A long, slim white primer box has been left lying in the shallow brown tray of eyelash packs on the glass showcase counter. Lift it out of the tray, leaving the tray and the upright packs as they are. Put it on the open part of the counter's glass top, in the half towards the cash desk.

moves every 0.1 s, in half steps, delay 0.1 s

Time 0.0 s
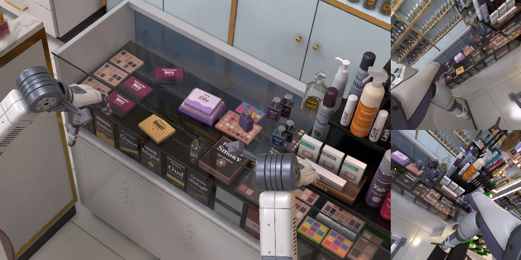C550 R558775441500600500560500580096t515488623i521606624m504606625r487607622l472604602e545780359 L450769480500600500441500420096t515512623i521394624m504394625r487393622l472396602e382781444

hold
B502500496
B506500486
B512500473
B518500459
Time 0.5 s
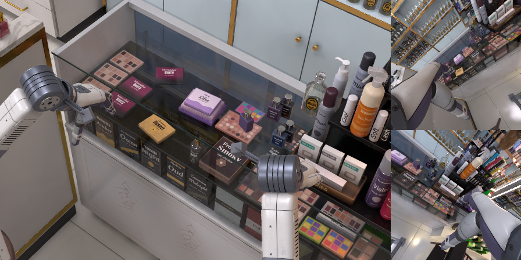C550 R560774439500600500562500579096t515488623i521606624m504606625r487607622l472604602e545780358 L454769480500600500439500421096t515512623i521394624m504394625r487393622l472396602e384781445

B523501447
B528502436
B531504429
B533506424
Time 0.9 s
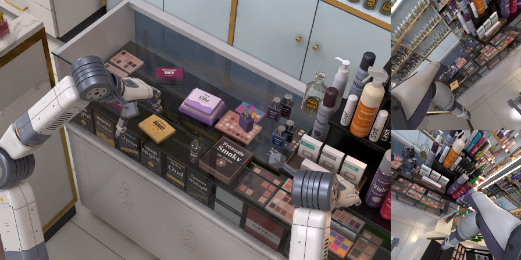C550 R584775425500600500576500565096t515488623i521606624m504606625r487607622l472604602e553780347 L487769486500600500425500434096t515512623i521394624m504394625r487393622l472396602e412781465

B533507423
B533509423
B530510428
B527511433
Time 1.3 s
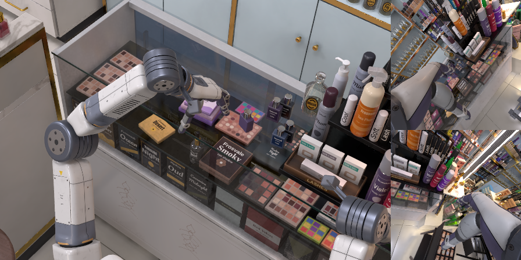C550 R605775405500600500588500547096t515488623i521606624m504606625r487607622l472604602e558780336 L523769486500600500412500452096t515512623i521394624m504394625r487393622l472396602e446781482

B523511441
B518509453
B513507465
B507505479
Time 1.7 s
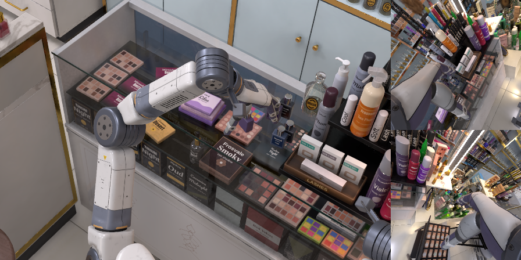C550 R614775392500600500594500535096t515488623i521606624m504606625r487607622l472604602e558780330 L544769483500600500406500465096t515512623i521394624m504394625r487393622l472396602e465781489

hold
hold
hold
hold
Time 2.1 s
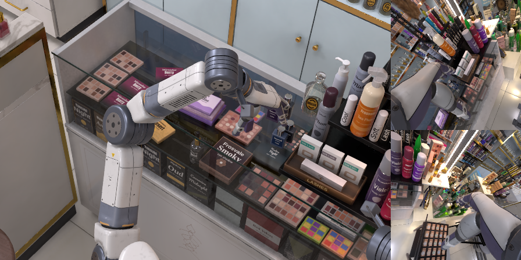C550 R614775389500600500595500532096t515488623i521606624m504606625r487607622l472604602e557780329 L547769482500600500406500467096t515512623i521394624m504394625r487393622l472396602e471781491

hold
hold
hold
hold
hold
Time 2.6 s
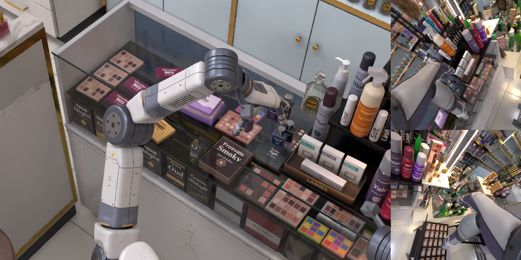C550 R614775389500600500595500532096t515488623i521606624m504606625r487607622l472604602e557780329 L547769482500600500406500467096t515512623i521394624m504394625r487393622l472396602e470781491

Lm500503500
Li498500500m500520498r500513502l500503502
Li496500500m500547483r501546492l502524507
Li495500500m502556459r502561468l506556494
Lm502540454r502550450l507561465
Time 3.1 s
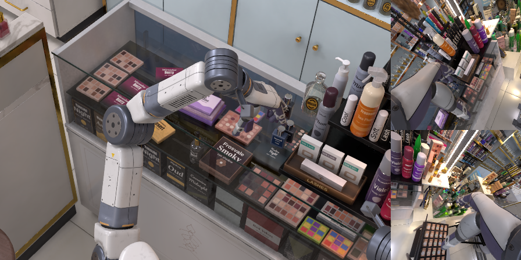C550 R614775389500600500595500532096t515488623i521606624m504606625r487607622l472604602e557780329 L547769482500600500406500467080t515512623i517394624m504441608r488438613l474423609e470781491

Li498500500m502516467r501521456l504539454
Lr501505475l502510464
Lm500500496l500500488
Lt500498501i500502501r501500496l501499494
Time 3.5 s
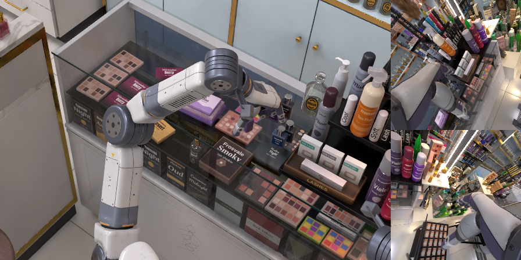C550 R614775389500600500595500532096t515488623i521606624m504606625r487607622l472604602e557780329 L547769482500600500406500467072t515512623i516395624m506456575r490460568l478462562e470781491

L506506500499496497500t500488501i500511501m500500499
L513514501498492495500
L522526504495486491500t500487501i500512501
L532534506494480489500i499506500
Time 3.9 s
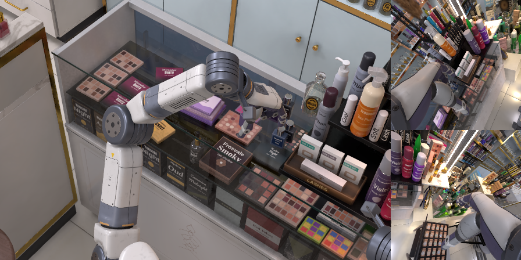C550 R614775389500600500595500532096t515488623i521606624m504606625r487607622l472604602e557780329 L549771482503600499407502464056t515501626i516405625m506456574r490460566l479461559e470782492

L541544506491476486500t500499499i500503500
L547550506490472483500t500491501i500516500m500500498r500500498l500500499
L549554507488470480500t500499500i500503500m501500500r499500500l500499500
L549554507490468481500t500485500i500514500m500500498r500500498l500499499
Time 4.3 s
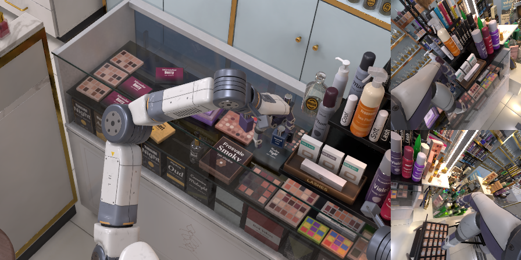C550 R614775389500600500595500532096t515488623i521606624m504606625r487607622l472604602e557780329 L558780484514599494415508447042t515494625i515417626m506456573r490460565l479461559e469785496

L550554505490468483500t500503499i500492500m500500501r500500501l500500501
L550554505490470483500
L550554505488470480500e512518513
L550554505488470480500e517516511
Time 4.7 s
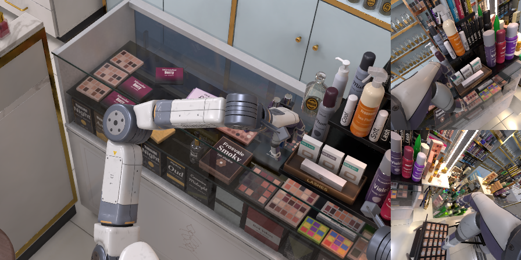C550 R614775389500600500595500532096t515488623i521606624m504606625r487607622l472604602e557780329 L568791485528596491430514430044t515494625i515413626m506456574r490460566l479461560e469788498

L552556506488468480500
L552556504490468481500
L555562503490470483500
L559572504490472483500
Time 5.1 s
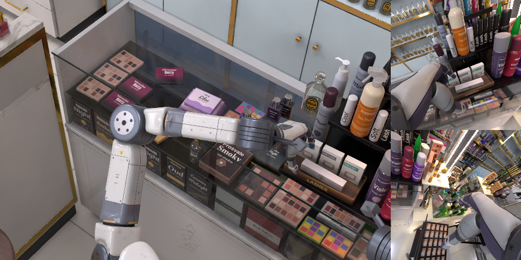C550 R614775389500600500595500532096t515488623i521606624m504606625r487607622l472604602e557780329 L580802486542590492450516415047t515496625i515411626m506456574r490460566l479461560e473791500

L559578504493478486500
L554574504495486491500e542514502
L542560502498492495500e538516502
L530544501499496497500
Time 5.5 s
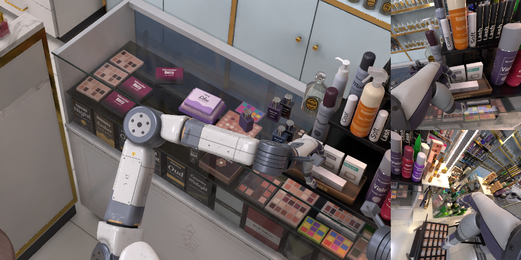C550 R614775389500600500595500532096t515488623i521606624m504606625r487607622l472604602e557780329 L591817486550586494463515408047t515496624i515411626m506456574r490460566l479461560e481792499

L517526500
hold
hold
hold
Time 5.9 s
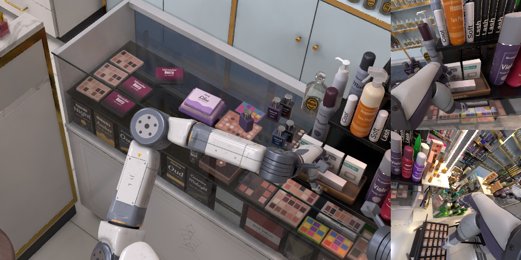C550 R614775389500600500595500532096t515488623i521606624m504606625r487607622l472604602e557780329 L594822486551586494464515408047t515496624i515411626m506456574r490460566l479461560e485794499

hold
L501512507
L503524514
L502532516498500499500
L503526510
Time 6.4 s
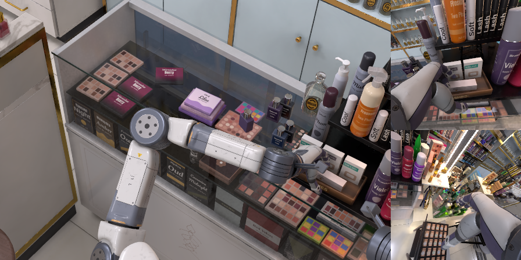C550 R614775389500600500595500532096t515488623i521606624m504606625r487607622l472604602e557780329 L595825489551586494464515408047t515496624i515411626m506456574r490460566l479461560e484795501

L500524504
L500520500t500497500i500503500
L499512502497498501500t500496500r500500499l500500499
L499502502495500502500t500496500r499500500l501500500
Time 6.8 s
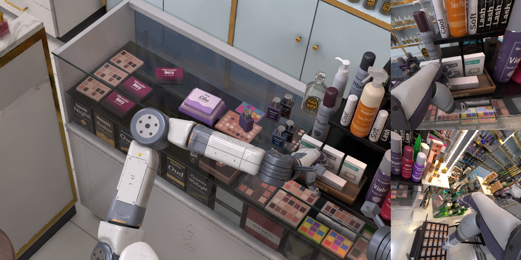C550 R614775389500600500595500532096t515488623i521606624m504606625r487607622l472604602e557780329 L595829489551586493464514408045t515495624i515412626m506456574r490460566l479461560e484797502

L499496502492500503500t500496500i500503500r499500500
L499494502490500504500t500497500i500503500m500500499r500500499
L501496503490500504500t500497500m500500501r501500500
L500496504492500503500t500496500i500504500m500500501
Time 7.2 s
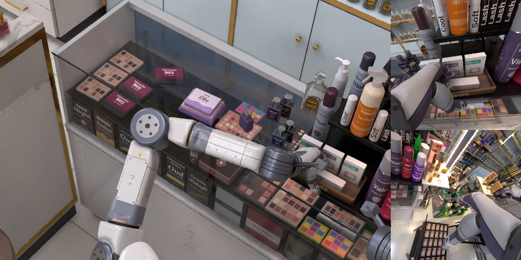C550 R614775389500600500595500532096t515488623i521606624m504606625r487607622l472604602e557780329 L595829489549586488464508407039t515490624i515416626m506456574r490460566l479461560e484797502

L500496504492500503500
L499496504492500503500t500497500i500504500
L500498504490500503500t500497500i500505500m500500499
L500498504490500503500t500497500
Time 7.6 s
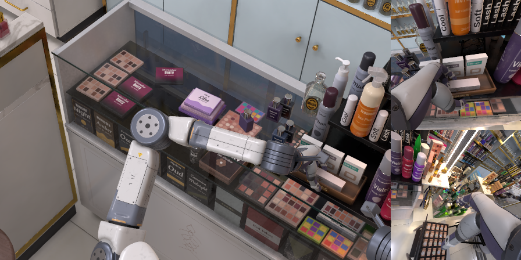C550 R614775389500600500595500532096t515488623i521606624m504606625r487607622l472604602e557780329 L595828490547587483464502407034t515487624i515420626m506456575r491460566l479461560e485797502

L502498505492500503500t500496500i500505500
L502500505495500502500t500491500i500506500
L502500505t500496500i500506500
L501500507t500496500i500506500
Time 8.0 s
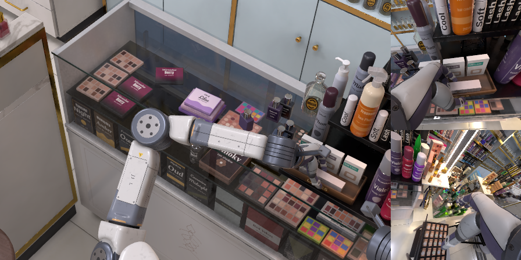C550 R614775389500600500595500532096t515488623i521606624m504606625r487607622l472604602e557780329 L595828491546586479464497407022t515479625i515427626m506456574r491460566l479461560e485798502

L501500507t500496500i500506500
L501502507
Lt500495500
L502500501t500497499i500505499
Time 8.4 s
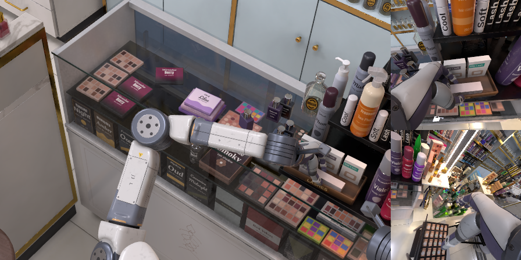C550 R614775389500600500595500532096t515488623i521606624m504606625r487607622l472604602e557780329 L595828492546586479464497407017t515476625i516433626m506456574r491460566l479461560e485798502

Lt500492498i500510497m500500498r499500498l500500498
Lt500490498i501513497m500500497r499500497l500500497
L500500500t500490498m500500497
Lt501490498m500500497r500500497l501500497
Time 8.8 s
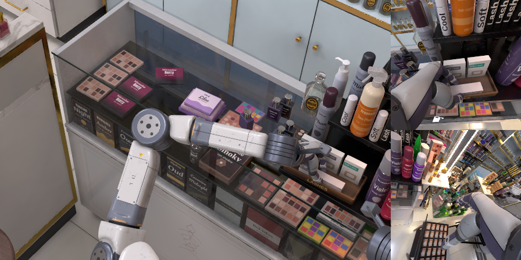C550 R614775389500600500595500532096t515488623i521606624m504606625r487607622l472604602e557780329 L596828492546586479464497407011t515473624i515438625m506456572r490460564l479461557e485798502

L500498500t501489497i502510497m500500497r500500497
L500486500i502511497m500500497l501499498
L500470500m500500497r500500497l500500498
L496450500
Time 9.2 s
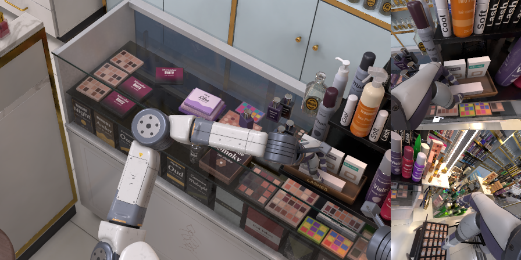C550 R614775390500600500595500532096t515488623i521606624m504606625r487607622l472604602e557780329 L596826492546586479464496407010t515472624i516438625m506456568r490460561l479460555e485798502

L490436498m500500497r500499497l500500498
L480426496
L470430494m500500497r500499498l500499498e486484492
L469440496
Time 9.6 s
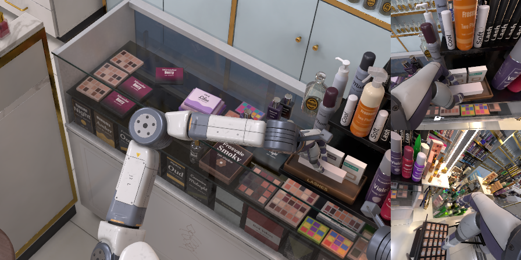C550 R614775389500600500595500532096t515488623i521606624m504606625r487607622l472604602e557780329 L593813492546586479464497407010t515472624i516438625m507456565r490459558l479460553e484794500

L475456499
L487476499m500499499r500499499l500499499
L496492499
hold
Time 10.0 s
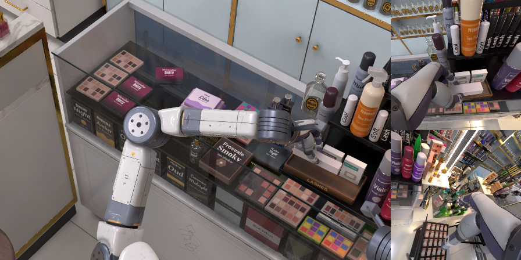C550 R614775389500600500595500532096t515488623i521606624m504606625r487607622l472604602e557780329 L588806491546586479464497407011t515472624i516438625m507456563r490459557l478459551e481792499

L500500500r499498499l500499500
hold
L491500505
L481500516500498500500
L461500532500496500500
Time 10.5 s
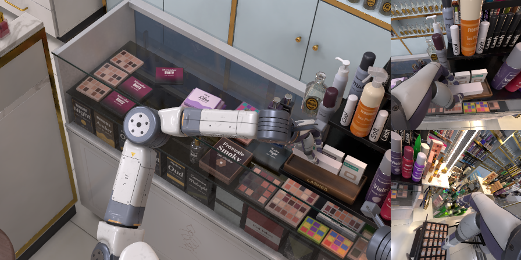C550 R614775389500600500595500532096t515488623i521606624m504606625r487607622l472604602e557780329 L588806492546586479464497407011t515472624i516438625m507455563r490457556l478458551e481792499

L442500548500496500500
L427500559499494502500
L417500568499494502500
L413500571500494500500e433546533
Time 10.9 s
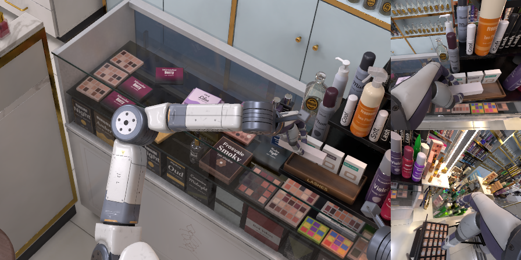C550 R614775389500600500595500532096t515488623i521606624m504606625r487607622l472604602e557780329 L578806500546587480467496406011t515472624i516438625m507455563r490457556l478458551e472796504

L413502573500494500500e435552532
L411500572500492500500e440552526
L413500571499492502500
L413500571499492502500
